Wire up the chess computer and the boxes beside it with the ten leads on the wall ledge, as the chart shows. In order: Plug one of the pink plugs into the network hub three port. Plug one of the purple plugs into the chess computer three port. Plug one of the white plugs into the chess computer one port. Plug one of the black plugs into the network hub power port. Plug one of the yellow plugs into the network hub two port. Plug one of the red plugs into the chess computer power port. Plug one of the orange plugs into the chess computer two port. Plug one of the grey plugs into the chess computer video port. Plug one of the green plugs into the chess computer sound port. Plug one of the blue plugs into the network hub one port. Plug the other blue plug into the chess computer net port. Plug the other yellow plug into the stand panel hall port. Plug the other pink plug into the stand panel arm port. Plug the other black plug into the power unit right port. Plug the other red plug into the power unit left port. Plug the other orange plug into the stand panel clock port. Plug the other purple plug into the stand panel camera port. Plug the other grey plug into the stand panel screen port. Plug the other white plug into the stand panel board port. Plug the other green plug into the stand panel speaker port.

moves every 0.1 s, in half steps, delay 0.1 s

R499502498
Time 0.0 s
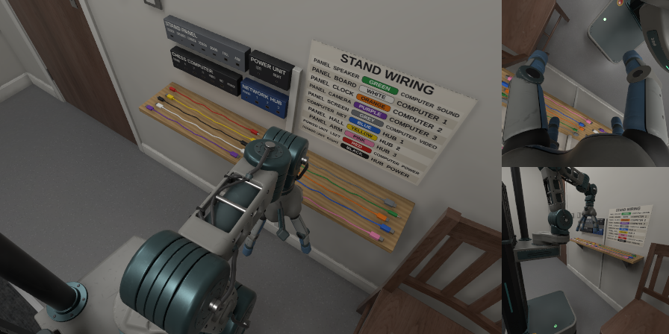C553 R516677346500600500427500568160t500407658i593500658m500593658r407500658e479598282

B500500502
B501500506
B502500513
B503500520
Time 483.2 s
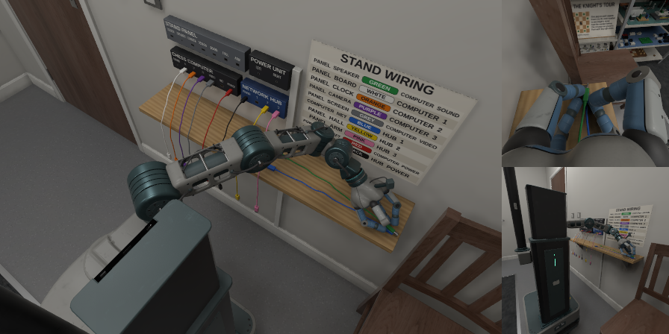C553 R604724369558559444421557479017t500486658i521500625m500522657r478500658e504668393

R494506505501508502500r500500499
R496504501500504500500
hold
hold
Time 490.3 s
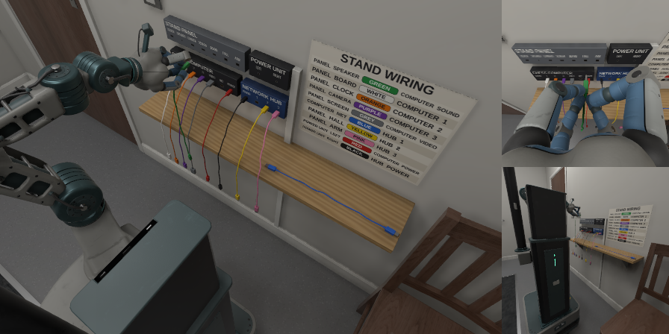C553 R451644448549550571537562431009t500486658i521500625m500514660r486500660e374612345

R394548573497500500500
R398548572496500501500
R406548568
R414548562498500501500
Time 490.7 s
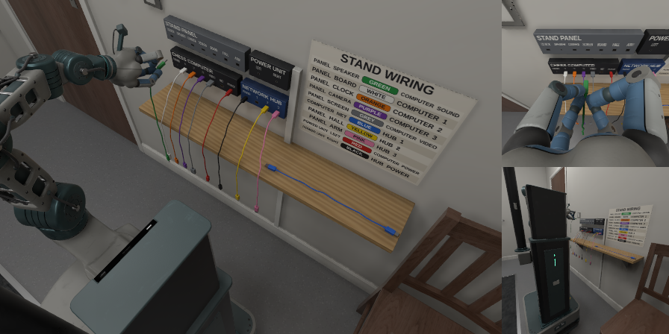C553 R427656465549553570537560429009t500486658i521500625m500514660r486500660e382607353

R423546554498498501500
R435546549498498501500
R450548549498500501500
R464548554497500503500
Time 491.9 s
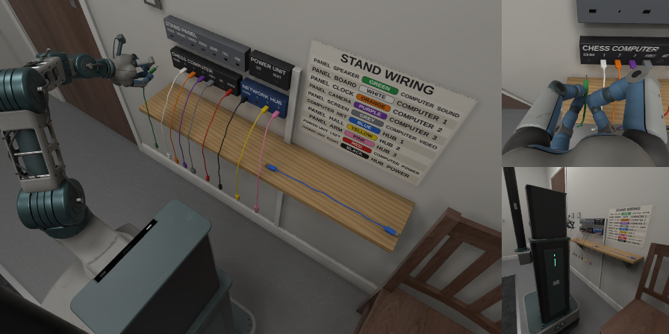C553 R414687500546558567536557426009t500486658i521500625m500514660r486500660e381618395

R535530541500500503500
R531522537
R525512526
R513504513
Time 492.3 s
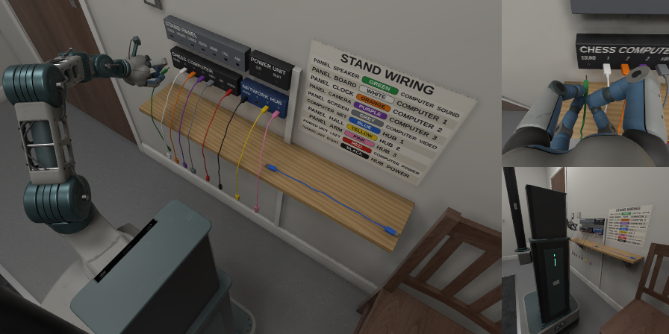C553 R421693508546559566535557425009t500486658i521500625m500514660r486500660e385622403

hold
hold
hold
R504500502
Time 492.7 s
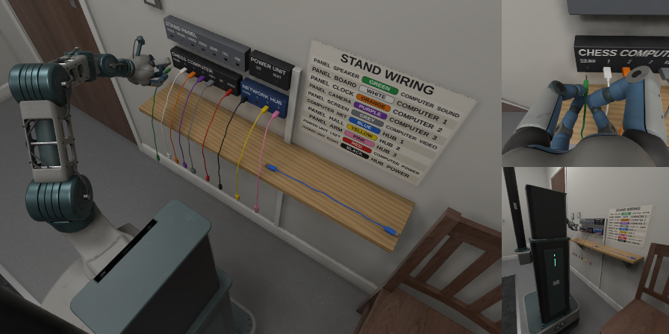C553 R422693509545559567535557426009t500486658i521500625m500514660r486500660e386622403

R508500504
hold
R504498499
hold
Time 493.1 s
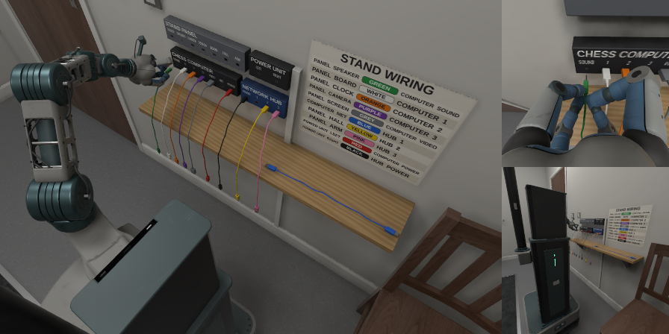C553 R423693509545559567535557426009t500486658i521500625m500514660r486500660e387622403

hold
hold
hold
hold
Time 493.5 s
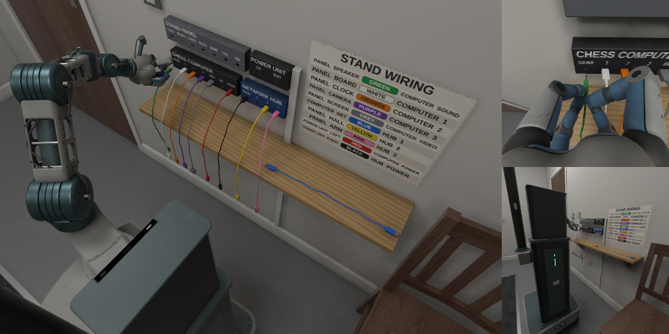C553 R423693509545559567535557426009t500486658i521500625m500514660r486500660e387622403

hold
hold
hold
hold
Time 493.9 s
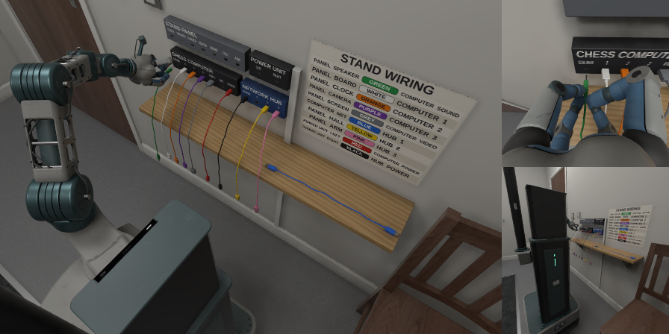C553 R423693509545559567535557426009t500486658i521500625m500514660r486500660e387622403

hold
hold
hold
hold
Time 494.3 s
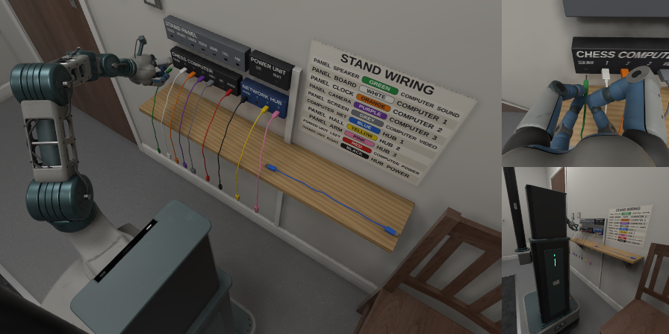C553 R423693509545559567535557426009t500486658i521500625m500514660r486500660e387622403

hold
hold
hold
hold
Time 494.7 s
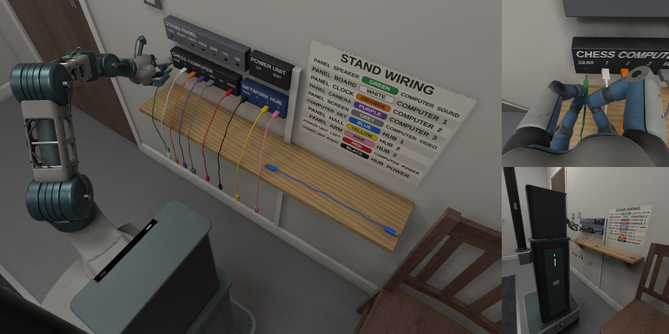C553 R423693509545559567535557426009t500486658i521500625m500514660r486500660e387622403

hold
hold
hold
hold
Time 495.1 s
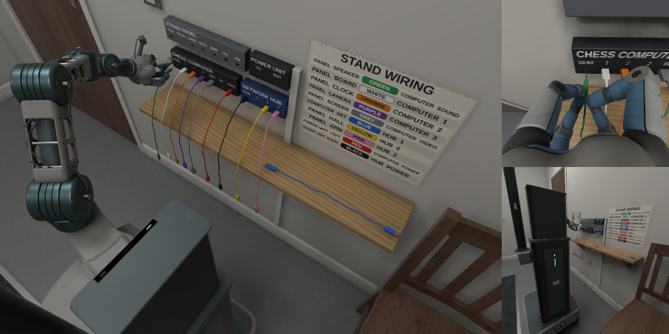C553 R423693509545559567535557426009t500486658i521500625m500514660r486500660e387622403

hold
hold
hold
hold
